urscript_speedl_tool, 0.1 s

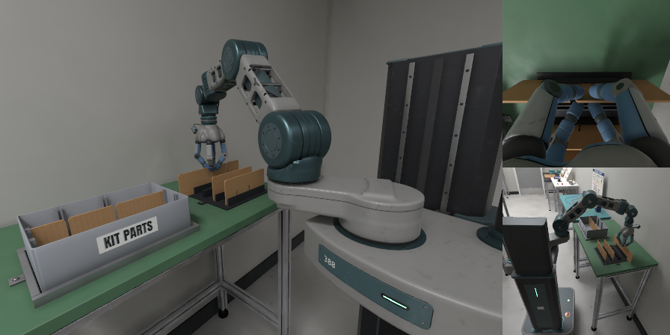R -157 215 904, 0 100 0, 100 0 6, 16, tips 0 -18 157, 20 0 157, 0 17 158, -19 0 157. Base. Camera 307, -1 24 97, 100 3 0

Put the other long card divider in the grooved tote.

speedl(in_tool([0.000, 0.000, 0.000, 0.00, 0.00, 0.00]), a=5)
rq_move(244)
set_thumb([0.000, 0.020, 0.000])
set_index([-0.017, 0.000, 0.000])
set_middle([0.000, -0.022, -0.005])
set_ring([0.016, 0.000, 0.000])
set_base([0.000, 0.000, 0.00])
